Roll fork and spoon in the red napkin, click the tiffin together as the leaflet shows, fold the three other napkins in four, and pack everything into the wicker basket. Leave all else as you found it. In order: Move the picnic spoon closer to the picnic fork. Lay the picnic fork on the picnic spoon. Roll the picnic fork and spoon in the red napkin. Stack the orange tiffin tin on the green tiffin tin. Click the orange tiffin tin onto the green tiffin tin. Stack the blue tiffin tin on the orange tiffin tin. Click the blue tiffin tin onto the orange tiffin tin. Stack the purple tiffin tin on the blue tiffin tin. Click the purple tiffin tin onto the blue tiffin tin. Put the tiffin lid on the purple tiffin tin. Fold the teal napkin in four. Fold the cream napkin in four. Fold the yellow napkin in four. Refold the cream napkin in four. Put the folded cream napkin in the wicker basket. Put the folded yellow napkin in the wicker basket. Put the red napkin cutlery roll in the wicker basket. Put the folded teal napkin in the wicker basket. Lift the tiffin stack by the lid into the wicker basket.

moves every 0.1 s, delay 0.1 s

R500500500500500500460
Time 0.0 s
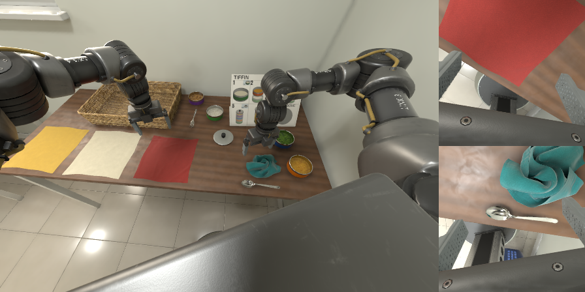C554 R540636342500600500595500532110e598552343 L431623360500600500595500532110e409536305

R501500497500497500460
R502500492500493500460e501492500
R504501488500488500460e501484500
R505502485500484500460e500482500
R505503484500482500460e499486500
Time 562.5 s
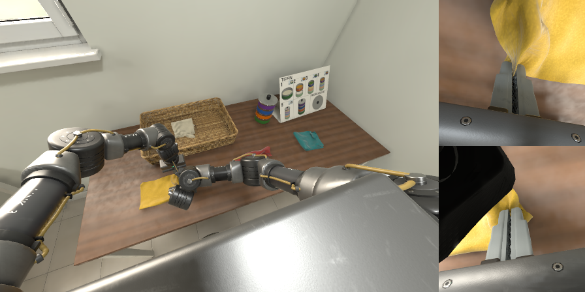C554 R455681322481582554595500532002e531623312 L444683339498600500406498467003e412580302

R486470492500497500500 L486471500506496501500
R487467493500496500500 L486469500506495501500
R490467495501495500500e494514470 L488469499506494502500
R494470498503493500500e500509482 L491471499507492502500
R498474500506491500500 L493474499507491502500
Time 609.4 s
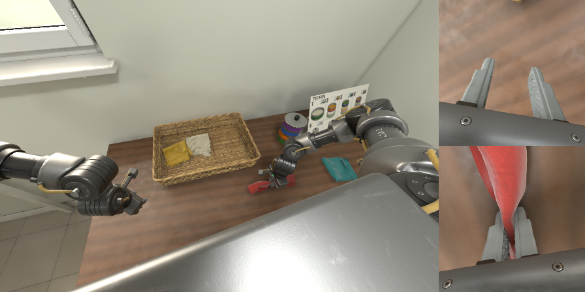C554 R569695328500600499476501597008e612580330 L421650297492594533585524452040e374556287

R500488501
R500487500
R500487500
R500487500
R499488500
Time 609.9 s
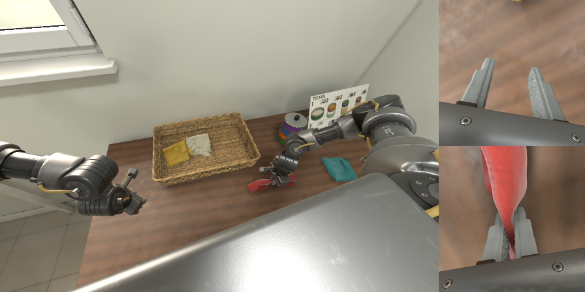C554 R569689328500600500476500597008e614576330 L421650297492594533585524452040e374556287

R500490500
R500492500
hold
hold
hold
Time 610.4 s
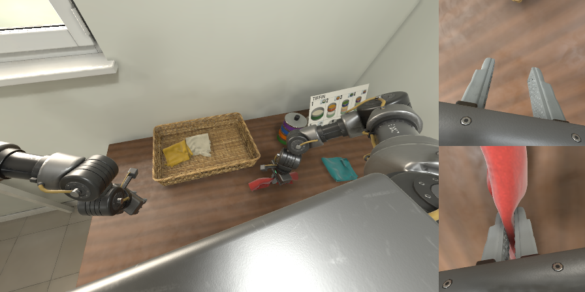C554 R569685328500600499476501597008e615574330 L421650297492594533585524452040e374556287

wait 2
R499491500
R498481500
R497473501
R495469501
R489467502e496481507
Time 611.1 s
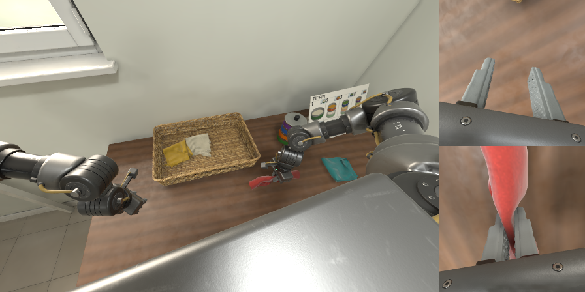C554 R568678328500600499476501597008e617570329 L421650297492594533585524452040e374556287

R484469502e490482511
R479473502e485485514 L500500500
R475477503
R472480503
R471483503
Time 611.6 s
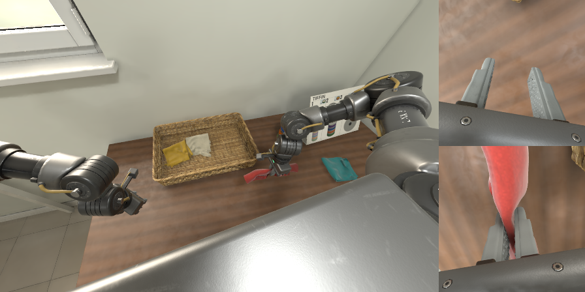C554 R559663329500600500476500597008e611561335 L422650297492594533585524452040e374556287

R469485503
R468488504
R467492505
R467495506
R467497507e465496512
